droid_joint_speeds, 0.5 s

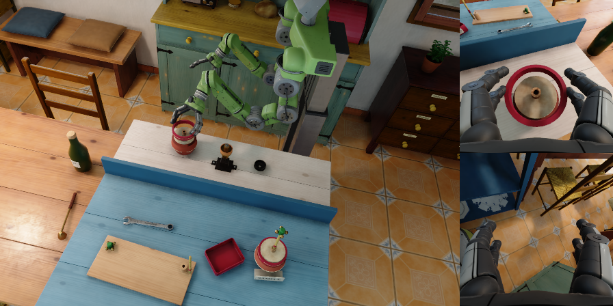R joints 6 -26 50 106 64 -116 64, 504 -134 75, 55 37 -74, 81 -45 38, 126, tips 18 -74 147, 18 74 147, -18 74 147, -18 -74 147. L joints -5 -14 56 92 85 126 -92, 513 353 162, 35 73 -59, 90 -44 0, 90, tips 18 53 146, 18 -53 147, -18 -60 145, -18 60 145. Torso joints 642. Base. Camera 294 1429 1363, -1 -63 -78, -99 -11 9

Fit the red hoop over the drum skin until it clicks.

[0.00, 0.00, 0.00, 0.00, 0.00, 0.00, 0.00, 0.00, 0.000, 0.000, 0.000, 0.000, 0.000, 0.000, 0.000, 0.000, 0.000, 0.000, 0.000, 0.000, 0.01, -0.03, -0.17, 0.03, 0.13, -0.17, 0.23, 0.29, 0.000, 0.000, 0.000, 0.000, 0.000, 0.000, 0.000, 0.000, 0.000, 0.000, 0.000, 0.000, 0.000, 0.000, 0.000, 0.000]
